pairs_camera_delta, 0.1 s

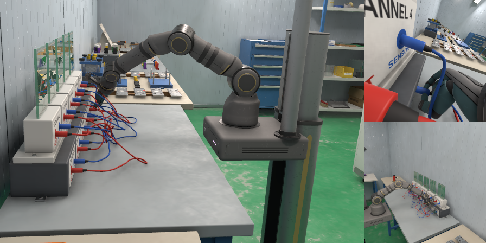R -364 -55 1705, -49 85 17, 6 -16 98, 1, tips 11 29 89, 16 47 91, 5 38 53. Base. Camera 439, 5 -96 -26

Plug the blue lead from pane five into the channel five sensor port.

position x=-8 y=-1 z=-6 rotation rx=-12.0 ry=-0.5 rz=-1.5 grip=-1 thumb thumb_x=+6 thumb_y=+19 thumb_z=-11 index index_x=+4 index_y=-18 index_z=-12 middle middle_x=+0 middle_y=+0 middle_z=+0 | base forward=+0 left=+0 turn_left=+0.0
